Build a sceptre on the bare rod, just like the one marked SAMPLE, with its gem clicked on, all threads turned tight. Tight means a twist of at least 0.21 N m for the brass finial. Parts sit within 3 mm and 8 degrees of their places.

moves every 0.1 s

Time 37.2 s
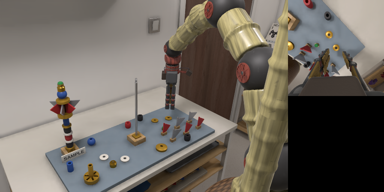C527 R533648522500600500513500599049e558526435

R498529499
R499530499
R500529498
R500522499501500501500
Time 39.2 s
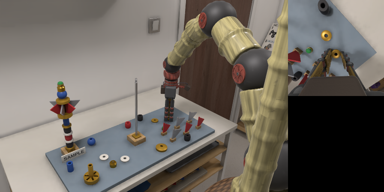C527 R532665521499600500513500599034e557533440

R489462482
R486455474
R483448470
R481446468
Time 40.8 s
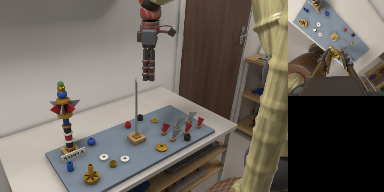C527 R505590475500600501513499599034e562500389

R498490494
R500496498
hold
hold
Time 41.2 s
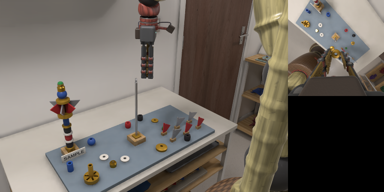C527 R504587474500600500513500599034e562499388

hold
hold
R502498499
R503498500
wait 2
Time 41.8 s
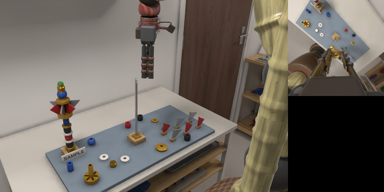C527 R504587474500600500513500599034e562499388

hold
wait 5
R492499500
R483500502
R476501503
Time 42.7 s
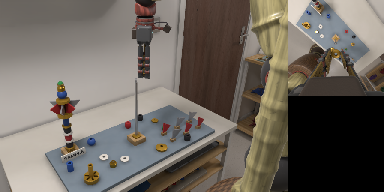C527 R500587474500600500513500599034e560500390

R476502503
R483504501
R492507500
R499510500
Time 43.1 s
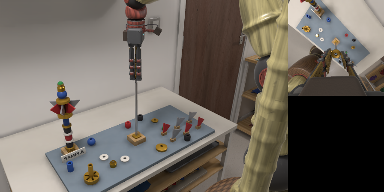C527 R493590475500600500513500599034e556502393

R501512500
R501514500
R501515499500500501500
R502518499501500506500
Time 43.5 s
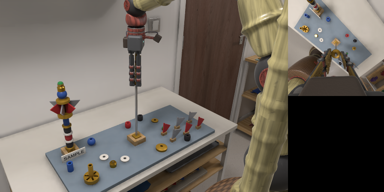C527 R493597475499600500513500599034e555502394

R504520499502500512500
R506519499502500517500
R506516499503500519500
R505515500503500519500
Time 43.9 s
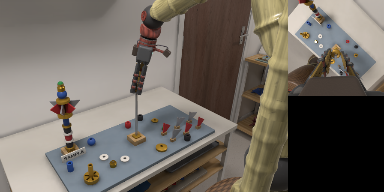C527 R494605475476597503513500599034e561501390

R504517499503500519500
R504521500502501517500
R505527500502501513500
R503535500501500507500
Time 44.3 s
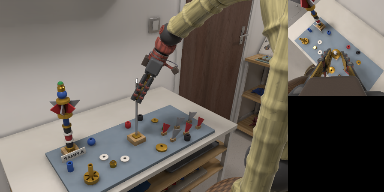C527 R495615475456590506514500599034e566502389

R502542499
R502546499
R502546499
R502545498
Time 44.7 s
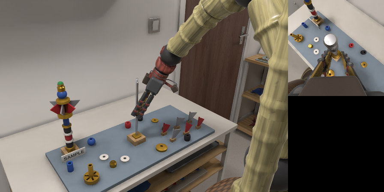C527 R494634475455589505513501599034e562507397

R502544498
R502543499
R502540499
R502531499
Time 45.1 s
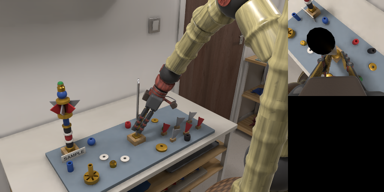C527 R494652475455589506513500599034e558514405

R502520499
R502509499
hold
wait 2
R502499499500500500510
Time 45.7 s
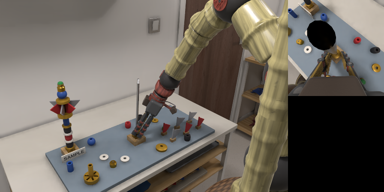C527 R494656475455589506513500599034e557517408

hold
hold
hold
hold
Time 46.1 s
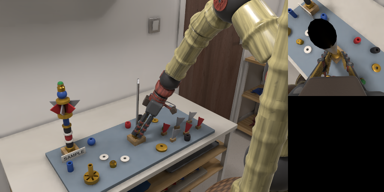C527 R495656475455589506513500599036e557517408

R502498499
hold
hold
hold
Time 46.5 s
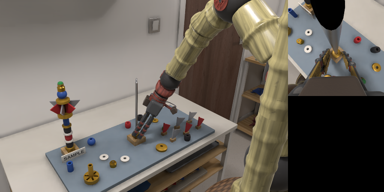C527 R495656475455589506513500599044e557517408

hold
hold
hold
R500498500
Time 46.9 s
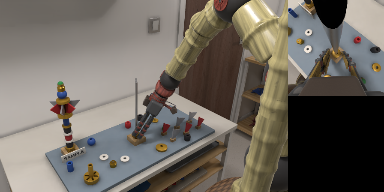C527 R495656475455589506513500599044e557517408

hold
hold
hold
R511493500500500499500
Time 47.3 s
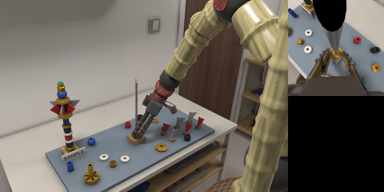C527 R495656475455589506513500599044e557517408

R521488503500500498500
R525484514499500495500
R521484528499500491500
R509489547498500486500
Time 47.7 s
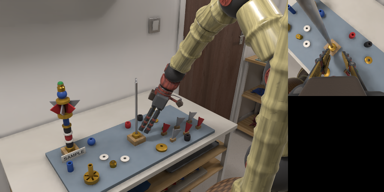C527 R503651480461592505513500599044e559514408

R496495558497500483500
R487501564497500481500
R484504562498500481500
R485506553499500484500
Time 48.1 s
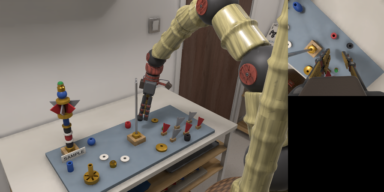C527 R500651505485599500513502599044e548524426

R487508543500500487500
R492510529501500491500
R495510517501500495500
R498506507501500498500
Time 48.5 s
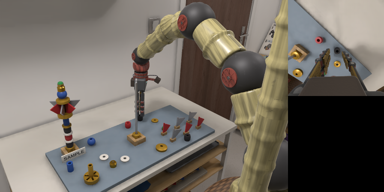C527 R496655518499600499513501599044e540535437

hold
hold
hold
hold
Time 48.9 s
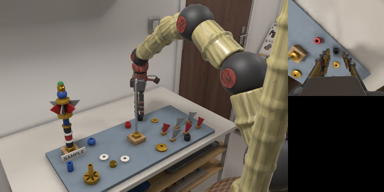C527 R496656519500600500513500599044e539536437

R500508500
R501517500500501500500
R501520499
R501514499
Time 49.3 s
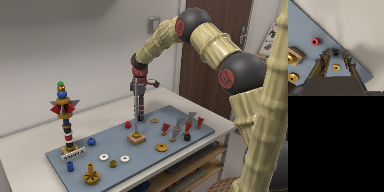C527 R496662519500600500514500599044e538539439

R501506499
hold
hold
R501498499500500500480
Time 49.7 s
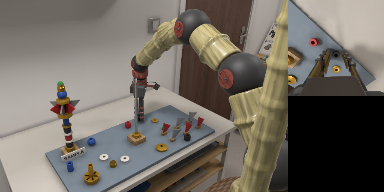C527 R496664519500600500514500599044e538540440

hold
hold
hold
hold
hold
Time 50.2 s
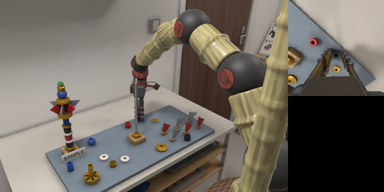C527 R496664519500600500514500599032e538540440

hold
hold
R500488499
R500475498
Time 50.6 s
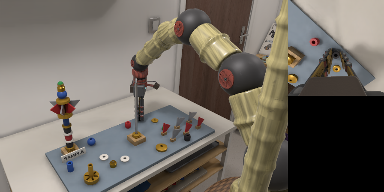C527 R496661519500600500514500599028e538539439

R500456495
R500445490
R500438485
R499438480
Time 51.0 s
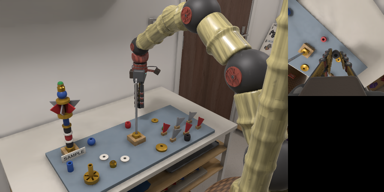C527 R496640514500600501514499599028e542529432

R498438476
R498438472
R499440469
R498440468
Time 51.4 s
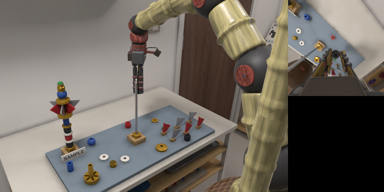C527 R495615503500600501514499599028e546516418

R498442466
R498443465
R498446464
R498450464
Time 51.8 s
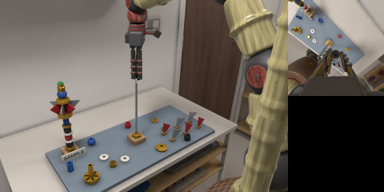C527 R494593489500600501514499599028e551507405

R499463465
R498475467
R499491473
R500500481
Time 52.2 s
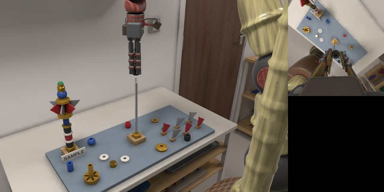C527 R493585477500600500514499599028e555502395

R501502491
R501500497
hold
hold
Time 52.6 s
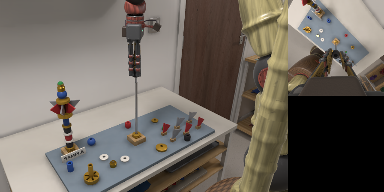C527 R492586475500600500514500599028e556502393

hold
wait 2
R502504500
R502509500
R502513500
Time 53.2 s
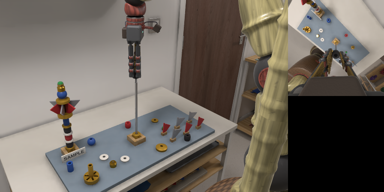C527 R492588475500600500514500599028e555502394

R501513500501500501500
R501515499
R501516499
R502521499500499502500
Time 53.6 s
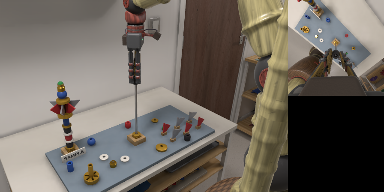C527 R492595475500600500514500599028e555502394

R502526500501499505500
R503525500501500511500
R504520499502500516500
R506516499503500519500
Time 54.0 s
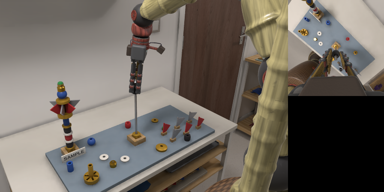C527 R492605475487599501513500599028e558502393

R505515499503500520500
R504517499503501520500
R504521500503501518500
R504528501502500513500
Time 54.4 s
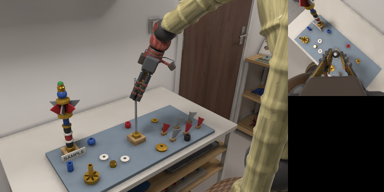C527 R493613475461592505513500599028e565502389

R503535500501500507500e495507516
R501543500e490510521
R500545500e488513523
R500547499e487516525
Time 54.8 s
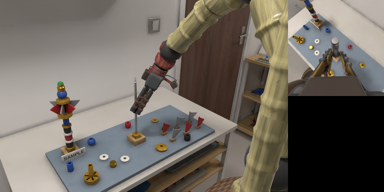C527 R493630476455589506513500599028e562506397

R501544499
R501544498
R501540499
R501531499
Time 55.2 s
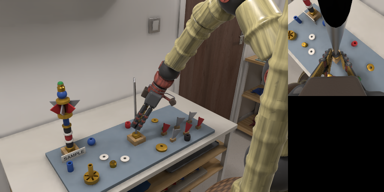C527 R493649476455589506513500599028e558513406

R501520500
R500509499
hold
R500499500
